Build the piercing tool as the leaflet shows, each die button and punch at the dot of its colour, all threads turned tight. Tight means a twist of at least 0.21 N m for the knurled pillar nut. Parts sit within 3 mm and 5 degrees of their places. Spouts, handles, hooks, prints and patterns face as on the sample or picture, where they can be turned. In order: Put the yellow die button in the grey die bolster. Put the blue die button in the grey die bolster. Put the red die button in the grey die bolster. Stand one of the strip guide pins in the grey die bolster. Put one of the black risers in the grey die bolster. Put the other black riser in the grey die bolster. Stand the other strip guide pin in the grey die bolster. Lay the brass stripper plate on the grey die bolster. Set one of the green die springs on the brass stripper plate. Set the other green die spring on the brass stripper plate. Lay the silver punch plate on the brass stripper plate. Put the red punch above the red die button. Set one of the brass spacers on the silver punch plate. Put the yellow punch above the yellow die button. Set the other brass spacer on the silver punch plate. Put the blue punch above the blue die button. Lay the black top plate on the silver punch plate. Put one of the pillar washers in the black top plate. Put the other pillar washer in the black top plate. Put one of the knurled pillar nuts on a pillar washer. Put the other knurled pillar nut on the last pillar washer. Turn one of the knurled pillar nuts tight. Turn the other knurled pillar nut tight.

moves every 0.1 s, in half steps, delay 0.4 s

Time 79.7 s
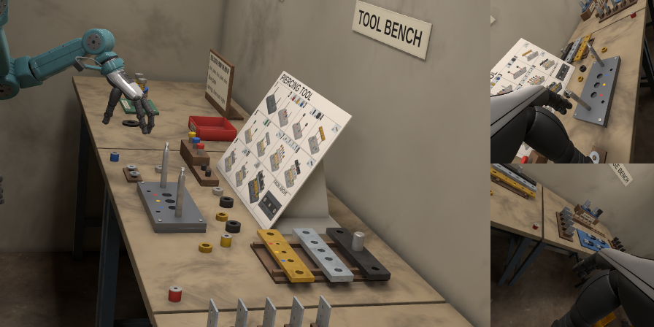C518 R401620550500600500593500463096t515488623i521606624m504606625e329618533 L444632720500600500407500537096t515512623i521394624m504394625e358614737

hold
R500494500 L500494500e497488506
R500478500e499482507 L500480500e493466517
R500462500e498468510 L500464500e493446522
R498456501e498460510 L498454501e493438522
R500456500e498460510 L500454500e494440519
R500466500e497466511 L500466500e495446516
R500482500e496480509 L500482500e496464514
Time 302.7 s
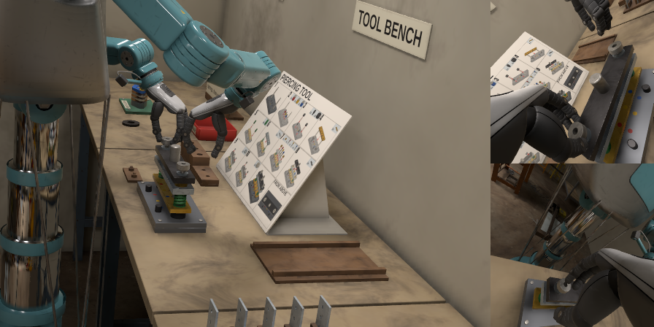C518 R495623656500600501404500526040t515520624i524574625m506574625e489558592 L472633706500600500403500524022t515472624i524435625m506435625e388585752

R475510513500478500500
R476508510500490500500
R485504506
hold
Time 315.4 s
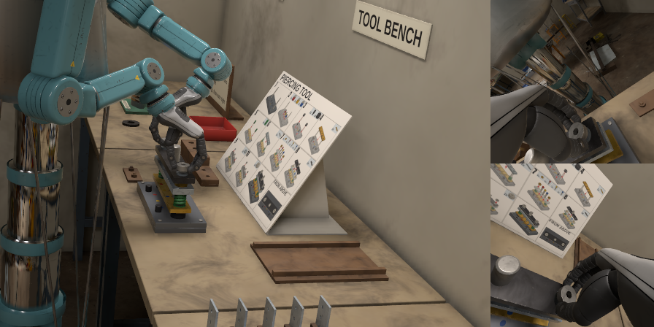C518 R486634660500600500600500493024t516526624i524565625m506565625e423588598 L472634706500600499590501544024t515473625i524434625m505434625e438559741

R496500502501392502500i500502500m500502500 L500500500498388501500
R497500499501394502500i500502500m500502500 L500500500499390498500t500501500i500499500m500499500
R499498498501396502500 L500500500499394498500
R503498496501402502500t500499500i499501500 L500498500497400499500m501499500
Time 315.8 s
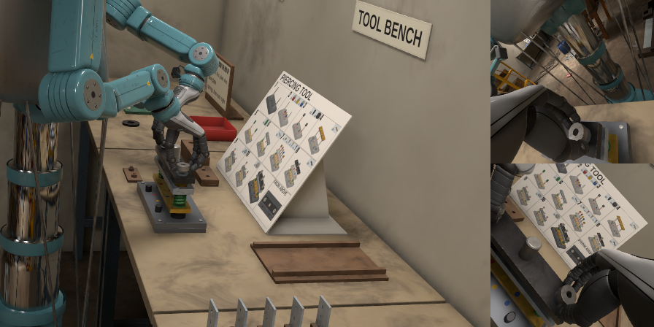C518 R486634660501600499584500554029t515524624i525567625m506568625e439580579 L472634706500600501545499589029t514475625i524431625m506431625e427563757

R503498496501408502500i499501500 L499498498497406499500i500499500
R503498496501410502500 L499498498499406498500
R502498499501404502500 L501498497500402500500
R501498502501400502500 L502500499500396500500
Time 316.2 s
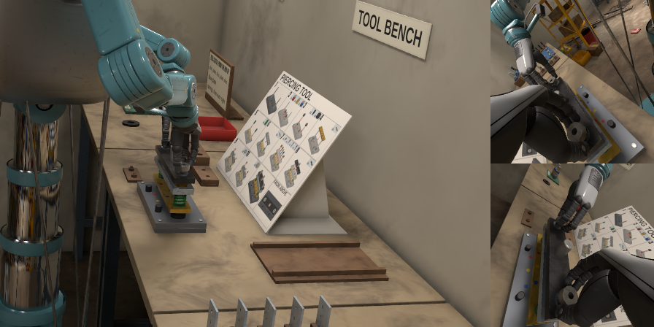C518 R485634661501600499523501597031t515524624i525570625m506570625e466564570 L472634706499600501467499594032t515477624i524430625m506430625e409569768

R501498502501396502500 L503500501502392499500
R498498501501394502500t500504500i500497500m500496500 L501500502502390499500t500497500i500503500m500504500
R498498501499394503500t500505500i500496500m500495500 L498500501502390499500t500496500i500504500m500505500
R501498502498408501500m500495500 L497502499503404501500t500496500i500504500e495520383
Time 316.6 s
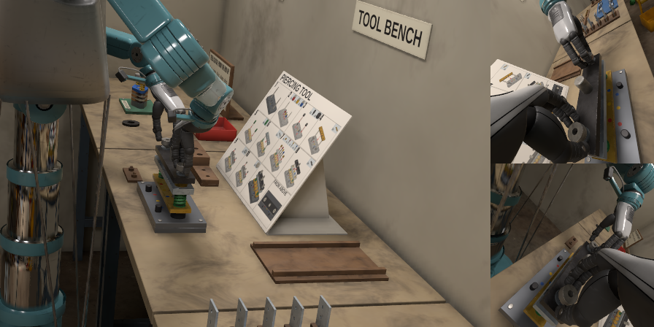C518 R485634660501600499456501590033t515523624i524570625m506571625e481556577 L471634706499600500414499551033t515477624i524429625m506429625e394579762

Rt500499500i500496500m500495500 L499502498503448501500t500496500i500504500m500505500
R500500500500492500500i500496500m501500500 L499502498501490502500t500499500i500504500m500499500
R499500498500508500500t500502500i500501500m500499500 L497502499501510502500t501500500i500499500m500501500
R500502500500524500500t501509498i500499499m500497498 L499502498500524500500t501494499i500502499m500503499
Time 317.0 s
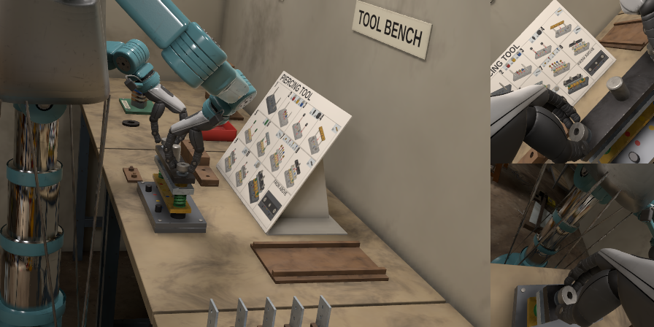C518 R485634660500600500406500534028t515525624i524568625m506568625e489559594 L472633706500600499404500474028t515475624i524432625m506432625e385589737

R500502500500558500500t501514497i499496499m500494498e487494455 L499502498500558500500t501489498i499505499m500507498
R500500500500586500500t501514497i499494499m500493498 L499500498500590500500m500506498
R499500498500600500500t502514497m500493498 L499500498500604500500t500490498i499506499m500506498
R499500498500602500500t502514496i499493498m499492497 L499500498498606501500t500489497m500507498
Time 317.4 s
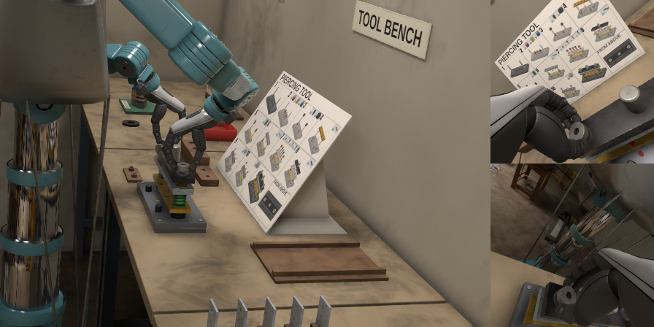C518 R485634660500600500401500516026t515525624i524565625m507566626e490559598 L472633706500600500411500455026t515474624i524433626m507433626e385590731

R499500498500600500500i499494498 L499500498498602501500t501487496i499507498
R499502498501598502500e456498442 L499500498498600501500m500508497
R498500501503594501500m500493497e435522451 L497500499498596501500t501486496
R497500499502590499500 L497500499498592501500
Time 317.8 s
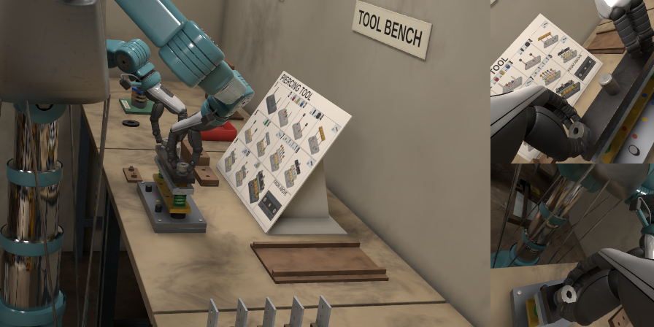C518 R485634660501600500425501566023t514527624i524565625m507565625e486558586 L472634706500600501401500511023t516472624i524434625m506434625e387586749

R498500501500594500500e406552477 L497500499499596503500
R498500501500598500500 L497500499499602503500
R498500501501602497500 L497500499498606501500
R498500501499604498500 L497500499498606501500
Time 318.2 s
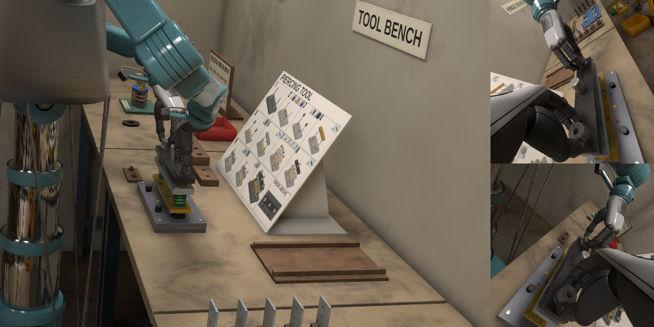C518 R485634660500600500486500599022t514528624i524565625m506564625e476558573 L472634706500600501434500575022t515472624i524435625m507435625e401573768

R500500500499606498500 L497500499498606501500
R500500500499606498500 L497500499500606500500
R500500500499604498500 L497500499500606500500
R499500498499600498500e419540613 L497500499500604500500
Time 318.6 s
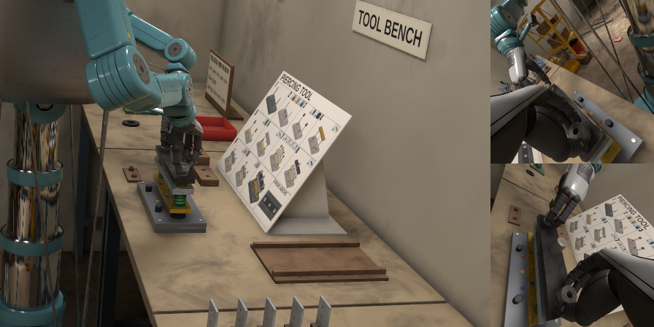C518 R485634660500600500553500585022t514528624i524565625m506565625e454571571 L472634706500600501501499600022t515472624i524435625m507435625e418565766

R499498498499570498500 L497500499500572500500
R500498500497530499500e490508532 L499500498502530499500
hold
R500500500500500500500t502510498i499496499m500495499
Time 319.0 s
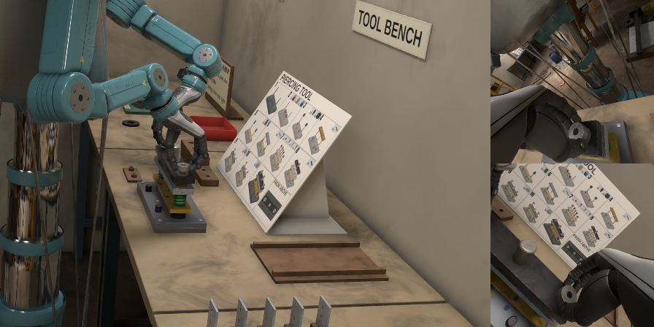C518 R485634660500600501597500525022t514527624i524565625m506565625e427585589 L472634706500600499571500570022t515472624i524435625m507435625e434560750

hold
Rt501508498i499497499m500496499 L497500499500500500500t502487497i499505499m499506498
R498500501500502500500t500504499i500499500m500498499 L497500499500502500500t501494499i500502499m500502499
Rt499500500i501500500m500500499 L497500499500500500500t500501500i500499500m500499500
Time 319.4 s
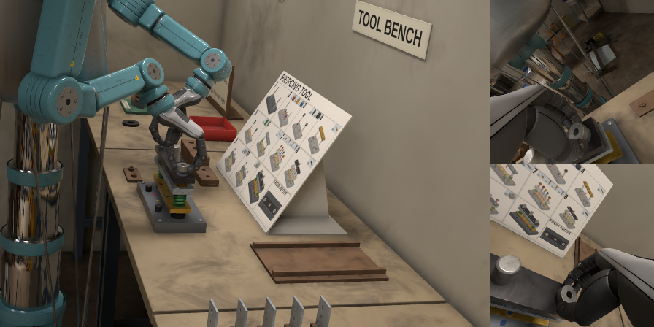C518 R485634660500600500600500494022t515528624i524565625m506564625e423588598 L472634706500600499590500544022t515473624i524436625m507435625e439558741

R500500500500468500500t500499500i500501500m500501500 L499502498502466499500
R500500500500424500500t500499500i500502500m500502500 L500502500502422499500t500501500i500498500m500498500
R500500500500400500500t500498500i500503500m500503500e590456384 L498502501500396500500t500501500i500497500m500497500e442524592
R498500501500396500500t500498500 L500500500500390500500t500502500i500496500m500496500
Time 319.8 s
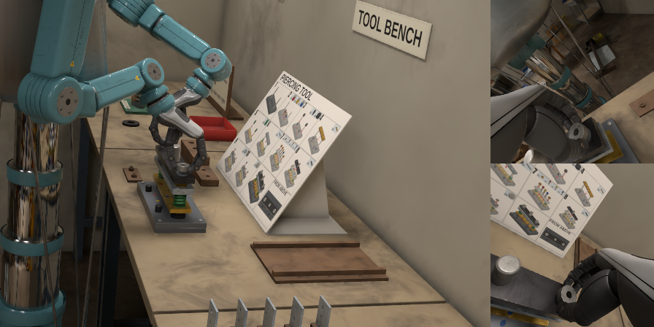C518 R485634660500600500600500493024t515527624i523566625m506565625e422588598 L472634706499600499590501543023t515473624i523436625m506435625e439558741

R498500501501394502500i500501500 L500500500499390498500t500502500
R498500501501394502500i500501500m500502500 L500500500499390498500m500498500
R499500498501396502500m500502500 L500500500497390499500i500499500
R501500497501398502500i500501500m500502500 L499498498497394499500m500499500e415530536
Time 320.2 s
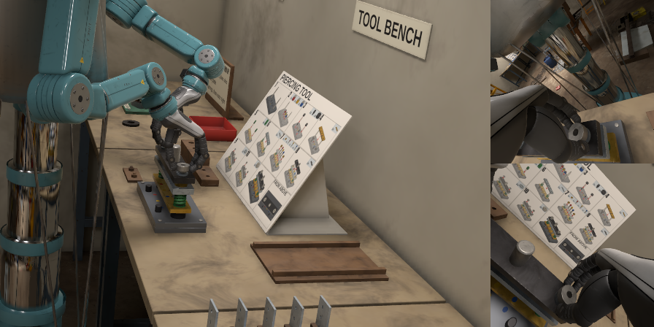C518 R485634660500600500593500537028t515525624i524568625m506567625e433583584 L472634706500600501561500579028t515476624i524433625m506433625e432561752

R503498496501402502500i500501500 L500498500499400498500t501500500i500499500e415540511
R505498497501408502500 L502500499499406498500
R504500498501410502500 L501500497499406498500
R503500501501406502500 L501500497500402500500
